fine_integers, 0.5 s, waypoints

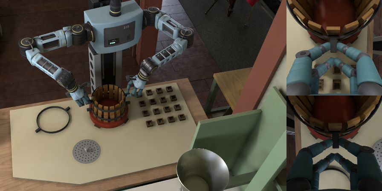R 387 -319 1007, 9 41 -91, 98 -18 1, 6, tips 18 -8 129, 19 14 130, -19 5 130, -19 -4 130. L 433 -68 1007, -7 -42 -91, -98 18 -1, 6, tips 19 10 130, 19 -12 130, -19 -4 130, -19 5 130. Base. Camera 1536 -658 2455, -56 34 -76, 44 89 7
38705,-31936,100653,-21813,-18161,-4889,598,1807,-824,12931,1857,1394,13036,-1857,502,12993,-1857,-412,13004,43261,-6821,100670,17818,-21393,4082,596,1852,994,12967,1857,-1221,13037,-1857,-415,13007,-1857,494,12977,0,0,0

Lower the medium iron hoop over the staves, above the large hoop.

38721,-32002,99331,-21774,-18155,-4933,0,1821,1786,11323,1857,-2751,9887,-1857,-3348,9608,-1857,3425,9523,43241,-6790,99299,17787,-21361,4114,0,1857,-1617,11361,1857,2969,9738,-1857,3453,9514,-1857,-3221,9614,-3,3,3
